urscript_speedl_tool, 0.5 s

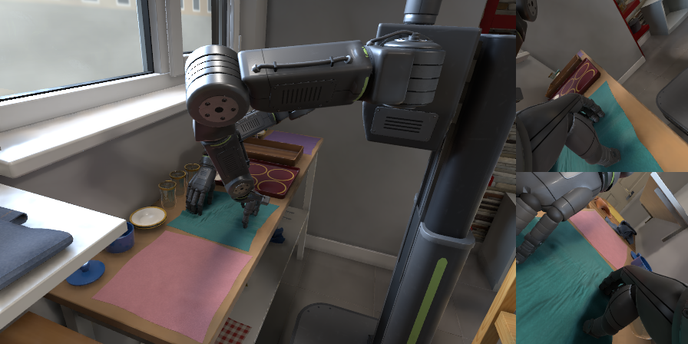R -136 502 800, -6 100 0, -34 -2 -94, 53, tips 13 6 105, 17 72 106, 3 71 105, -11 72 102, -23 74 92. L 3 502 749, -4 100 3, -34 1 -94, 54, tips 12 -6 104, 18 -72 105, 3 -72 105, -11 -73 102, -23 -75 92. Base. Camera 514, 2 43 90, 100 -5 0

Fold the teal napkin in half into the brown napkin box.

speedl(in_tool([0.000, -0.002, 0.000, 0.00, 0.00, 0.00]), a=5) # right
rq_move(175) # right
set_thumb([0.000, 0.025, -0.004]) # right
set_index([0.000, -0.017, -0.001]) # right
set_middle([0.000, -0.014, -0.001]) # right
set_ring([0.000, -0.016, 0.000]) # right
set_little([0.000, -0.020, -0.001]) # right
speedl(in_tool([0.000, -0.001, 0.000, -0.01, 0.00, 0.00]), a=5) # left
rq_move(130) # left
set_thumb([0.000, 0.000, 0.000]) # left
set_index([0.000, 0.000, 0.000]) # left
set_middle([0.000, 0.000, 0.000]) # left
set_ring([0.000, 0.000, 0.000]) # left
set_little([0.000, 0.000, 0.000]) # left
set_base([0.000, 0.000, 0.000])
